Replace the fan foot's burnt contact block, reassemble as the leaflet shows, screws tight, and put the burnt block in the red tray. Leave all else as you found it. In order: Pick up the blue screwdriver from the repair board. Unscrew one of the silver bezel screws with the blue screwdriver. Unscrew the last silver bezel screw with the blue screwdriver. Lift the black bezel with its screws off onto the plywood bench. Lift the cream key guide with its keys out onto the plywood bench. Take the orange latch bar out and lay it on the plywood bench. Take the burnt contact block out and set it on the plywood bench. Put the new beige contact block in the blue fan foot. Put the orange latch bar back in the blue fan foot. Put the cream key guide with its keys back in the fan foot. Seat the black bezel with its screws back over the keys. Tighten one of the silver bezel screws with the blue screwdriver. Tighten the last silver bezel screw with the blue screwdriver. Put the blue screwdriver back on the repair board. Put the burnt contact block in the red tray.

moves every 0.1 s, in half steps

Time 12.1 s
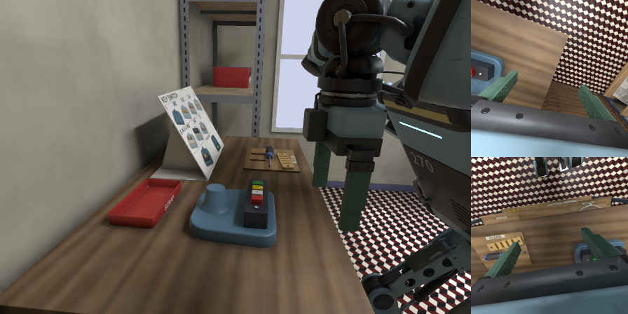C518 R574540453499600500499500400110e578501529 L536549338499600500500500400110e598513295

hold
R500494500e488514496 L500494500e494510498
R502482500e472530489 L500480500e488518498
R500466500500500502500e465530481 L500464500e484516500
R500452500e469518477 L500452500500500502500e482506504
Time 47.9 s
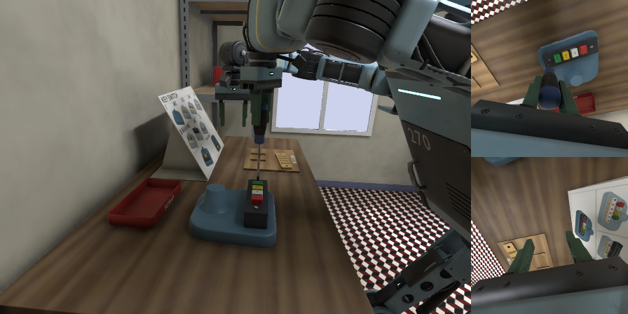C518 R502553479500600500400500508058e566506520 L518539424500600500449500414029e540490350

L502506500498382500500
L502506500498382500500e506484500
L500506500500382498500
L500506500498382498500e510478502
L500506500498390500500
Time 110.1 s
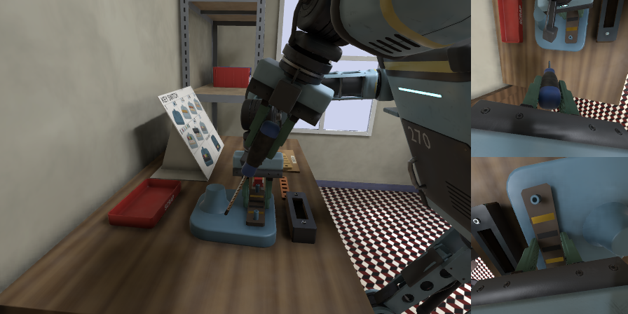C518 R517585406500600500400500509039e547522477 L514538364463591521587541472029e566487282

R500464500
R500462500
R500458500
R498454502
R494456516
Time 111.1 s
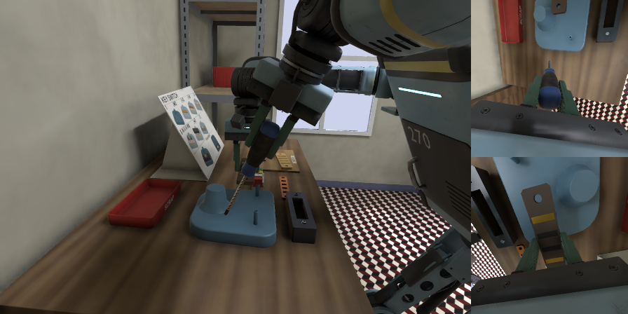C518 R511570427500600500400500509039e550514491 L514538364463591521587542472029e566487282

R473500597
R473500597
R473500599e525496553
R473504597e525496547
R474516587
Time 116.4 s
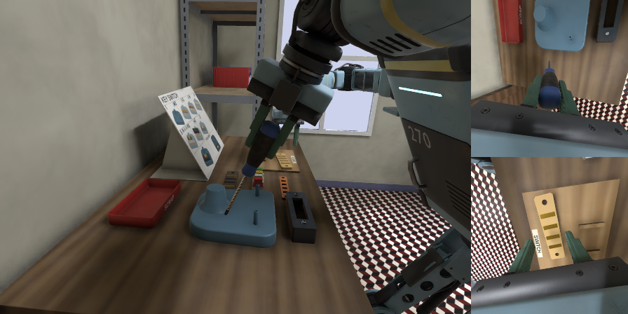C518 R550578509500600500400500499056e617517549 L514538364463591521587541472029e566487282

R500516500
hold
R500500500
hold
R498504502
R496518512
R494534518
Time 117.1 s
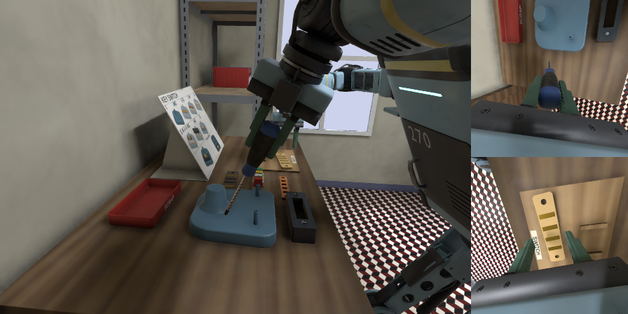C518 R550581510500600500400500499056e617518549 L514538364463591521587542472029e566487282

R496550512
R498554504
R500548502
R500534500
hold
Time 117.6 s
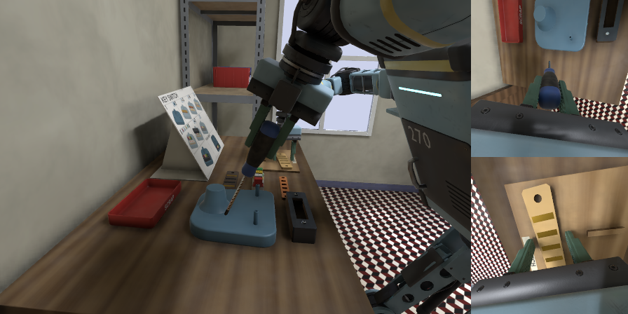C518 R550593512500600500400500499056e616520549 L514538364463591521587541472029e566487282

R500504500
R500500500500500500460
R502500500500500500460
R502500500500500500460
R500500500500500500460
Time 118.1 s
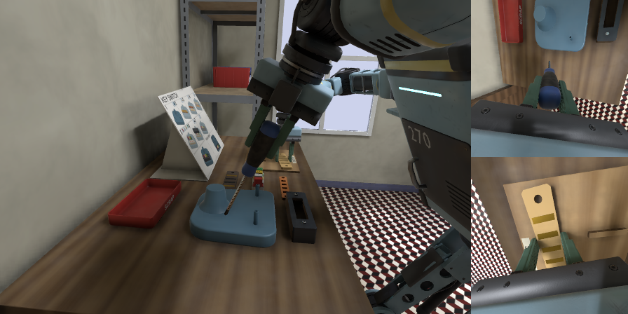C518 R550593512500600500400500499039e616520549 L514538364463591521587542472029e566487282

R500500500500500500490
R500500500500500500490
R500500500500500500490
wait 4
R500480500
R500460500
R500442500
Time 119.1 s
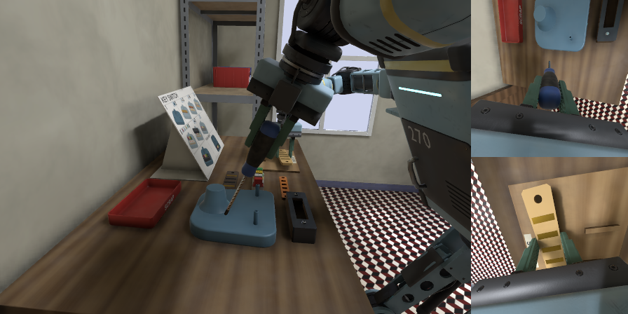C518 R550588512500600500400500499039e616520549 L514538364463591521587541472029e566487282

R498432498
R494426482e488482498
R487426462e470482495
R478448435500502500500e446486489
R472474413e423492482
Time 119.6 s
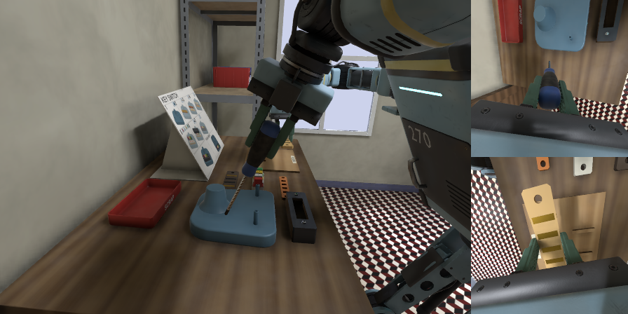C518 R546571501500600500400500500039e611516548 L514538364463591521587542472029e566487282

R467490403500502500500e411494474
R469498401500504500500
R469500401500504500500
R469500401
R467500403500502500500
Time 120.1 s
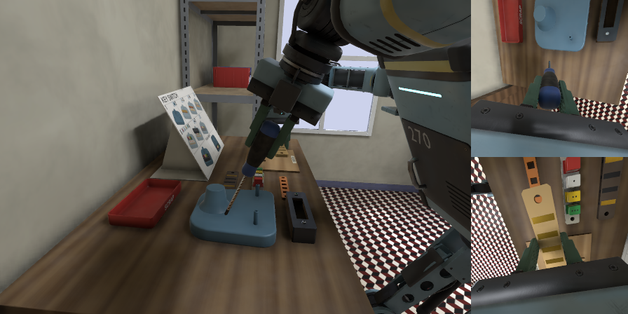C518 R538570474500600500400500502039e586515538 L514538364463591521587541472029e566487282

R467498403e416494442
R469498401498504502500e420492434
R469498401e424496428
R469500403500502500500e428500424
R467500403500502500500e434500420
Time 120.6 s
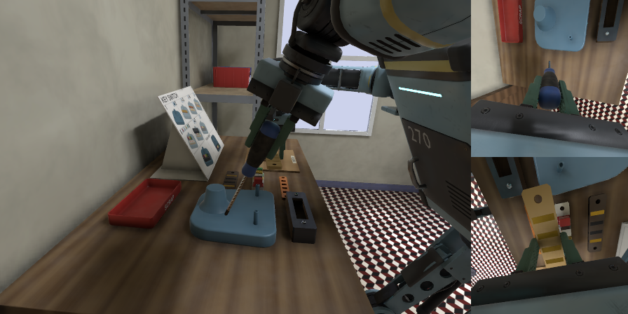C518 R530570447500600500400500505039e565514519 L514538364463591521587541472029e566487282

R467498401e442498420
R469498401498504502500
R469500401
R469498401500502500500
R469500405500502500500
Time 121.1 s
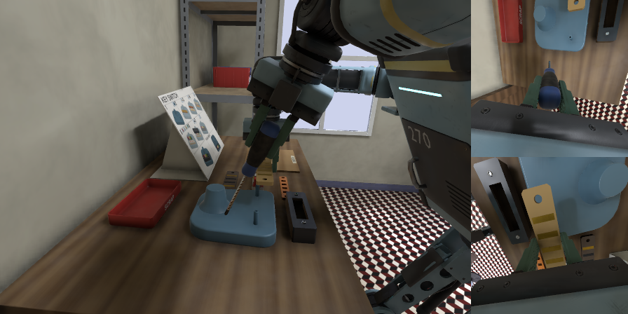C518 R522570420501600500400501507039e551514495 L514538364463591521587541472029e566487282

R472502411
R478514429500502502500
R485528450
R491534476
R496530494
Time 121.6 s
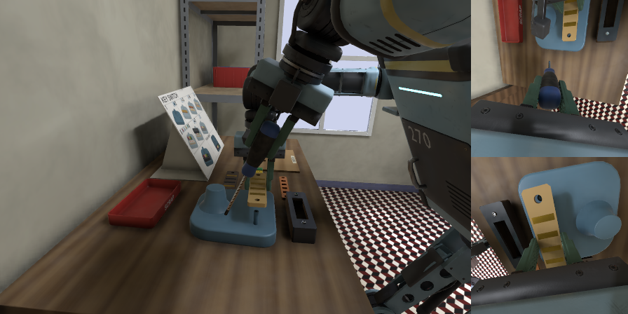C518 R517576406500600500400500509039e547517477 L514538364463591521587541472029e566487282

R500520502
hold
R500500500
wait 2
R500502500500502500500
R500506498
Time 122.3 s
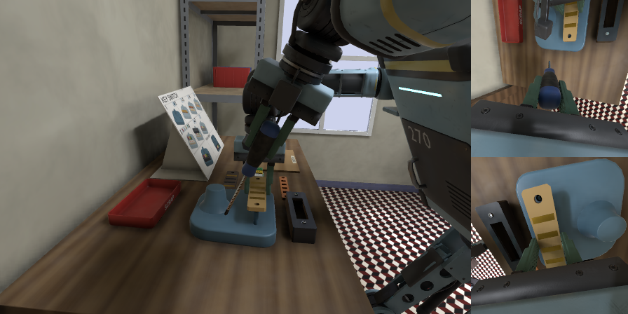C518 R517578406500600500400500509039e547519478 L514538364463591521587542472029e566487282

R500508498
R500510500
R500510500
R500512500
R500512500
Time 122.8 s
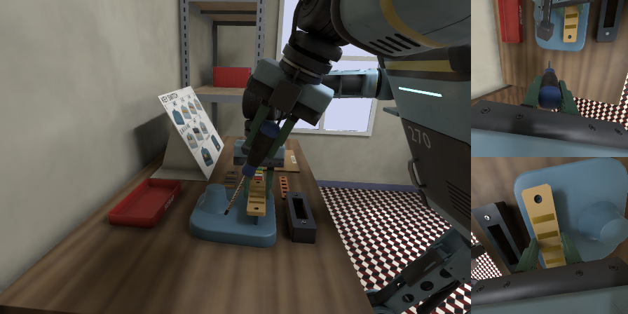C518 R517580406500600500400500509039e547520477 L514538364463591521587541472029e566487282

R500512500
R500510500
R500510500
R500510500
R500512500
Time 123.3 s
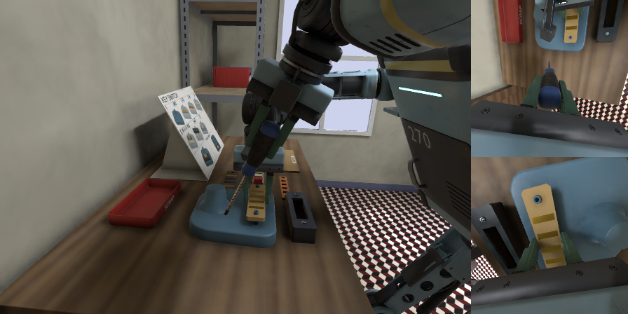C518 R517583406500600500400500509039e547522477 L514538364463591521587542472029e566487282

R500512500
R502510500
R502510500
R500512500
R500512500
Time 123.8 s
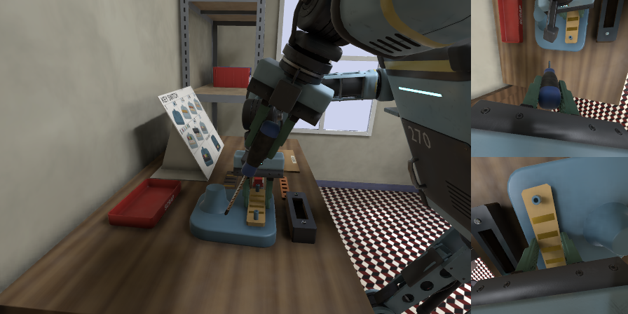C518 R517587406500600500400500509039e547524477 L514538364463591521587542472029e566487282

R500510500
hold
R500500500500500500500
hold
hold
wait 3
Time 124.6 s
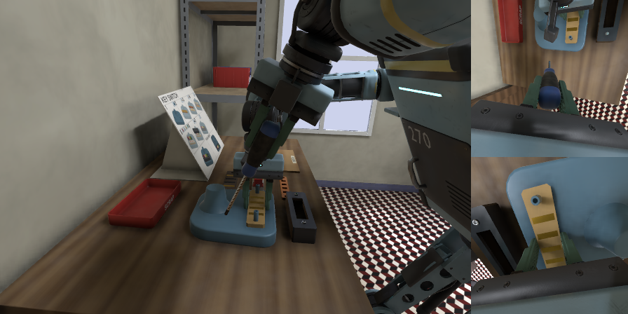C518 R517587406500600500400500509039e547524477 L514538364463591521587541472029e566487282

R500500500500500500517
hold
hold
hold
hold
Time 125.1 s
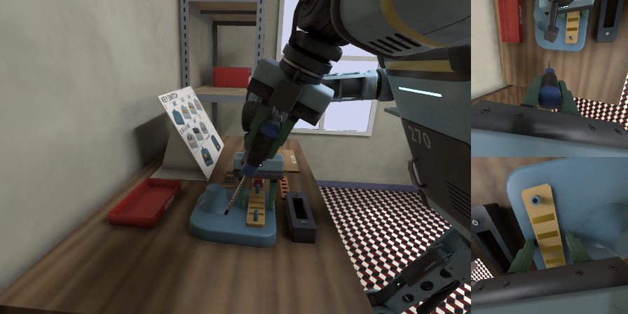C518 R517587406500600500400500509056e547524477 L514538364463591521587542472029e566487282

R500486500
R500466500
R500448500
R502440502500500500486
R511442522
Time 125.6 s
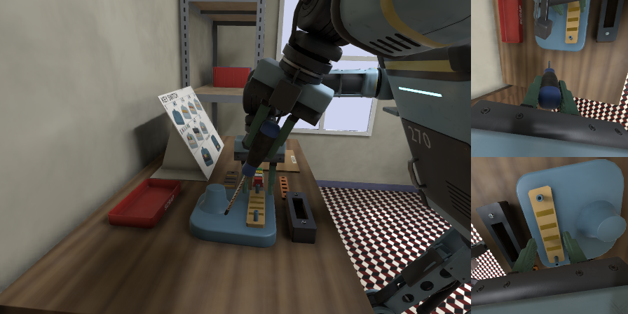C518 R518576406499600499400499509042e547519478 L514538364463591521587542472029e566487282

R527454549
R540470573
R546488583
R548498587
R548500587502500498500
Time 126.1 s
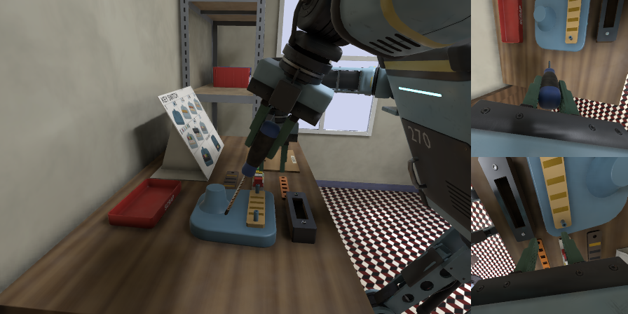C518 R529570427499600499400499509042e552515498 L514538364463591521587542472029e566487282

R548502589
R548502589
R546510583e554498579
R542520577
R531536555
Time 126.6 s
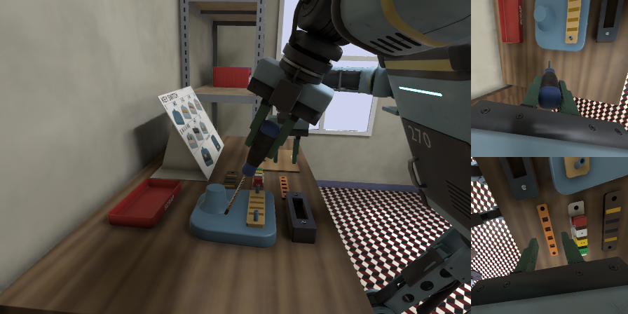C518 R540573449499600500400499510042e566516520 L514538364463591521587542472029e566487282

R517550528
R506550508
R500538502
R500522500
hold
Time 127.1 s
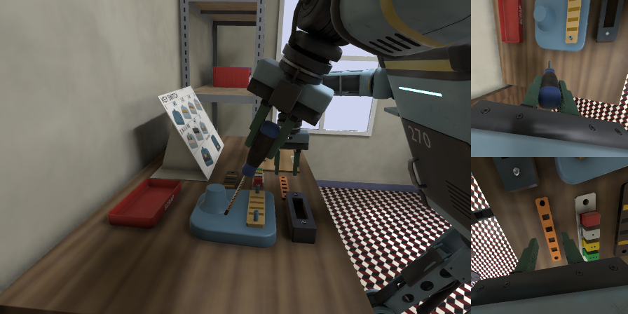C518 R542583451500600500400500509042e569522523 L514538364463591521587541472029e566487282

R500502500
hold
hold
R500510506500498500500
R502522516
R502536516
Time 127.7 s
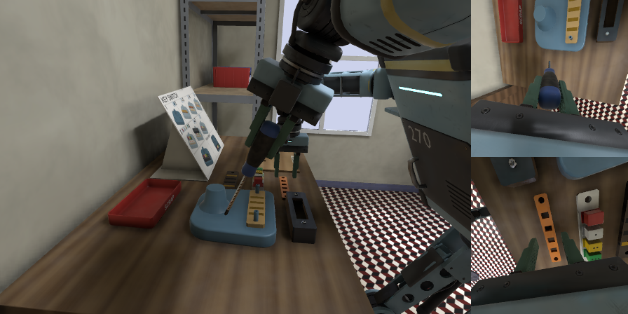C518 R542586453500600500400500509042e570523524 L514538364463591521587542472029e566487282

R500546510
R500546504
R500536500
R500520498
R502508500
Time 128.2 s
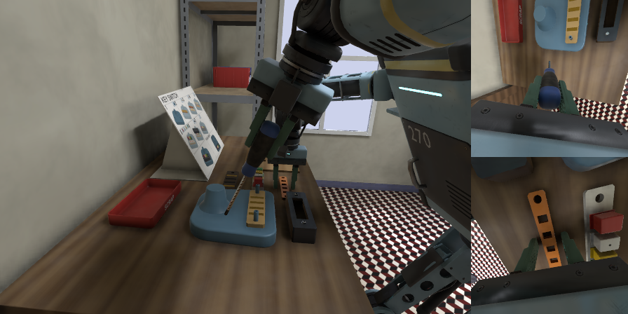C518 R542596454500600500400500509042e571528524 L514538364463591521587541472029e566487282

hold
R500500500500500500460
R500500500500500500460
R500500500500500500463
hold
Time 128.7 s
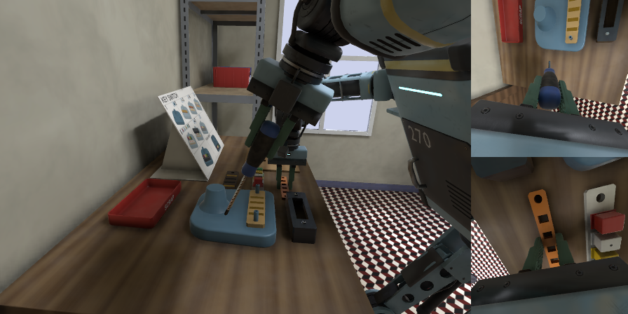C518 R542596454500600500400500509023e571528524 L514538364463591521587542472029e566487282

hold
hold
R500486500e498486502
R500470500
R500448500
R498432498
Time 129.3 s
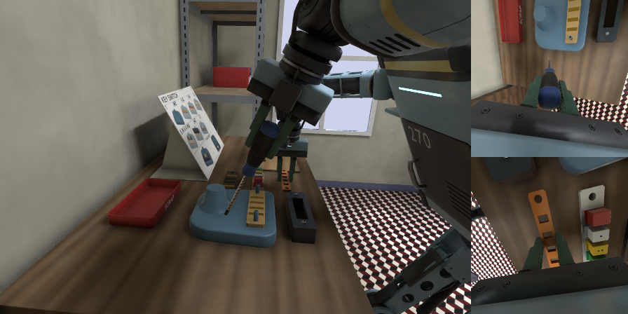C518 R542587454500600500400500509023e571524525 L514538364463591521587541472029e566487282

R494418490
R487414476
R473432449e457464453
R458460423e440474430
R452482407
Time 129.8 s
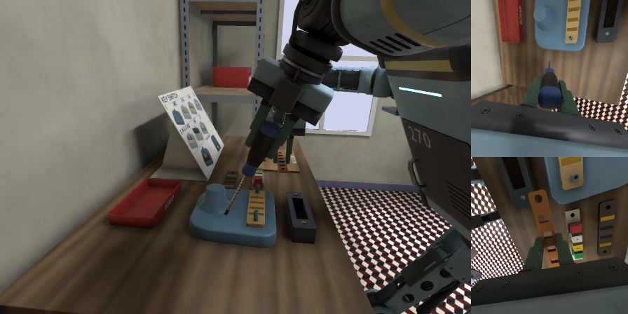C518 R535571441500600500400500509023e562515516 L514538364463591521587541472029e566487282

R449494405
R449500405
R449502405
R452500407
R454502413
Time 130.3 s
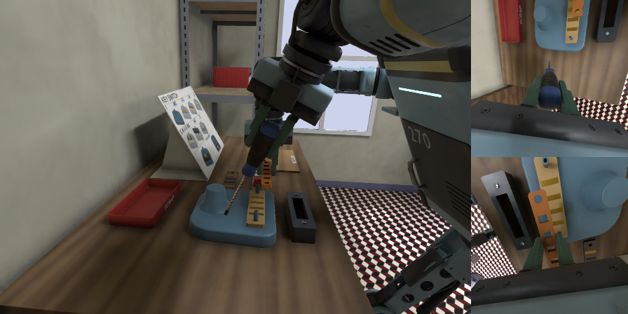C518 R522570415501600501400501509023e549515490 L514538364463591521587541472029e566487282

R462516429
R473528451
R485536474
R496534492
R498520502
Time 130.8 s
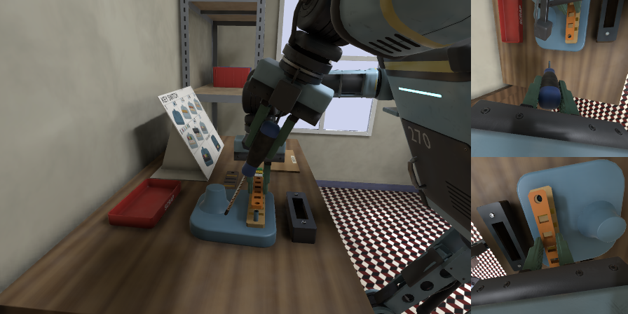C518 R518577406500600500400500509023e547519477 L514538364463591521587541472029e566487282

R498506502
hold
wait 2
R502502498
R500504498
R500508498
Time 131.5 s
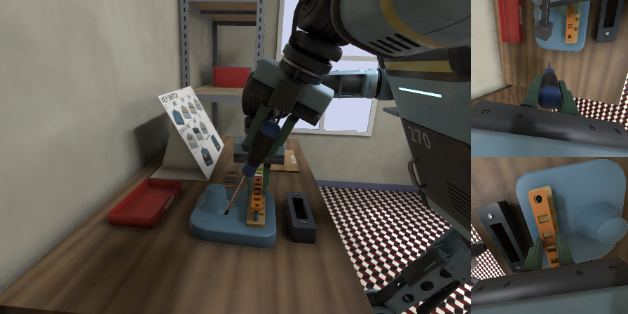C518 R517578406500600500400500509023e547520477 L514538364463591521587542472029e566487282

R500510500
R500510500
R500510500
R500510500
R500512500
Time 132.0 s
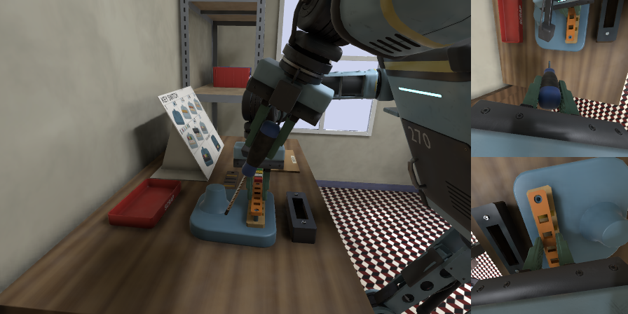C518 R517581406500600500400500509023e547521477 L514538364463591521587541472029e566487282

R500510500
R500510500
R500508500
R500510500
R500510500
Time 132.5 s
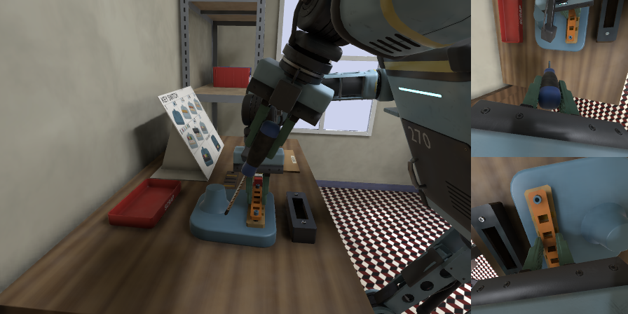C518 R517584406500600500400500509023e547523477 L514538364463591521587542472029e566487282

R500510500
R502510500
R502510500
hold
R500500500
hold
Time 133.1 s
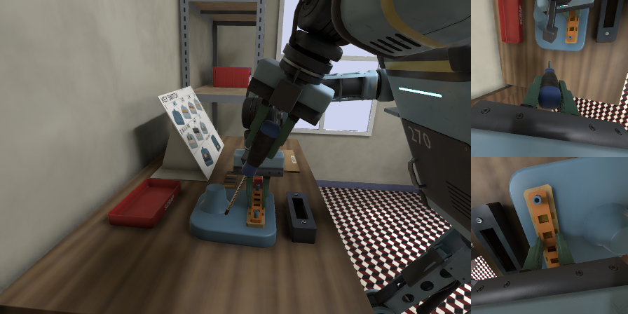C518 R517585406500600500400500509023e547524477 L514538364463591521587542472029e566487282

hold
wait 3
R500500500500500500519
hold
hold
hold
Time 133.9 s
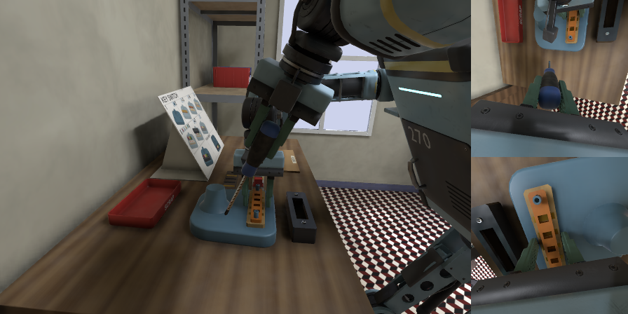C518 R517585406500600500400500509042e547524477 L514538364463591521587542472029e566487282

hold
R500486500
R500466500
R500448504
R500436510500500500510
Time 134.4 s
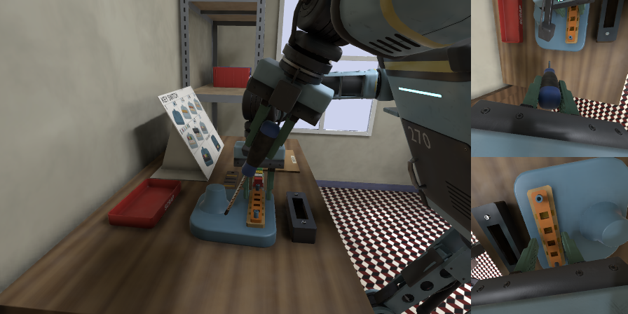C518 R518579406500600500400500509042e547521478 L514538364463591521587542472029e566487282

R503446538
R508466576
R511486602
R511494608
R511500608
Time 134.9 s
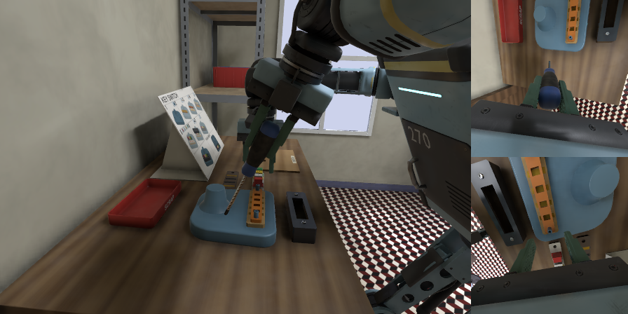C518 R519570426499600500400499509052e552516497 L514538364463591521587542472029e566487282

R511500608
R511502608500502498500
R511506604
R508522582e544504559
R505540554
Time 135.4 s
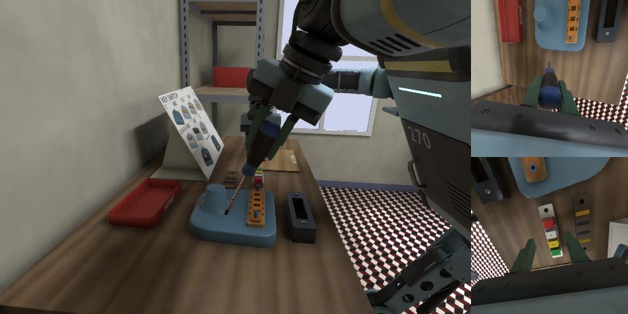C518 R522573454500600500400500509052e564517518 L514538364463591521587542472029e566487282

R503546528
R500542510
R500526502
R500510500
hold
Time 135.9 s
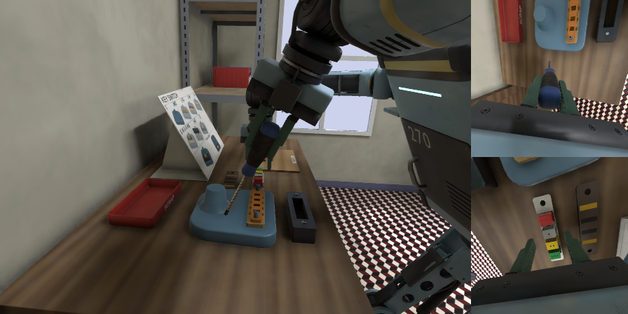C518 R522581457500600500400500509052e566521520 L514538364463591521587541472029e566487282

hold
R500516510
R502532518
R502548516
R500554506
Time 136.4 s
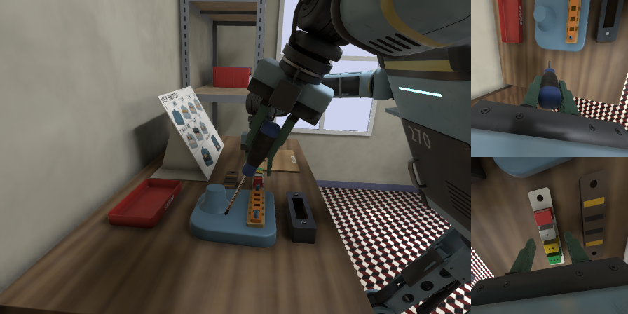C518 R522589460501600500400501509052e568524522 L514538364463591521587542472029e566487282

R500550500
R500536498
R500520500
hold
hold
R500500500500500502460
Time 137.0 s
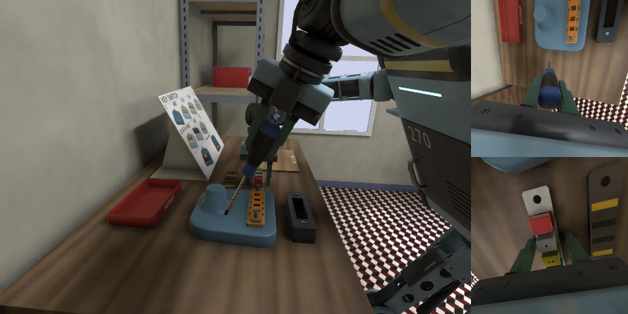C518 R522595460500600500400500509052e568528521 L514538364463591521587542472029e566487282

R500500500500500502460
R500500500500500500460
R500500500500500500462
hold
hold
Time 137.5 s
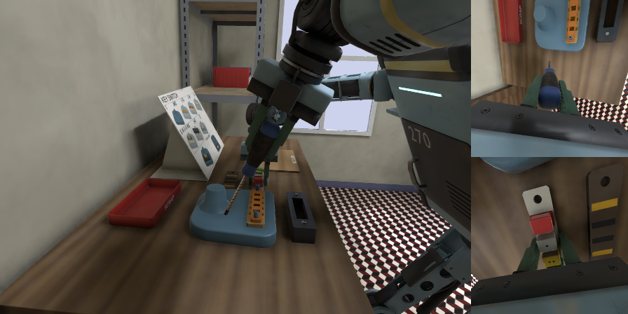C518 R522596460500600500400500509035e568528521 L514538364463591521587542472029e566487282

hold
hold
R500486500
R500470500
R500448500
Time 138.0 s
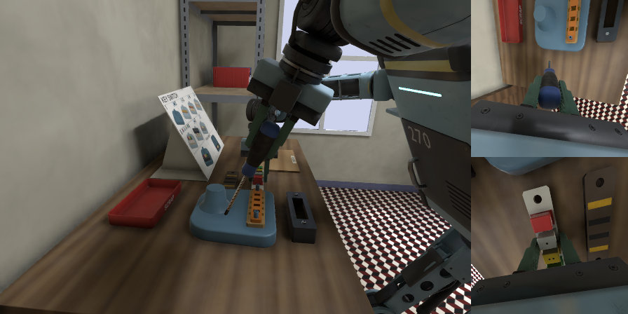C518 R522591460500600500400500509035e568527522 L514538364463591521587541472029e566487282

R500430498e498462504
R498412490e494454500
R497408476e486456488
R495428444500498498500e467468463
R492454414e452478439
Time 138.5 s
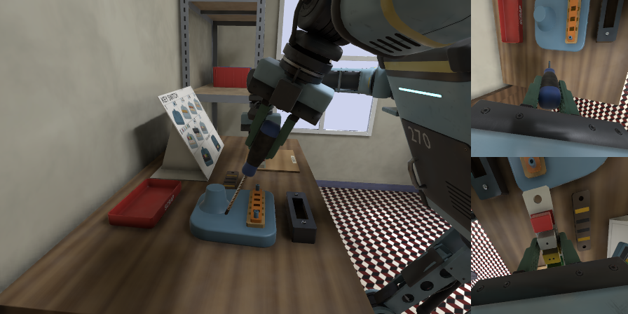C518 R521571451500600500400500509035e564517518 L514538364463591521587542472029e566487282

R489480396
R487492390
R489500392
R489500392
R489500392
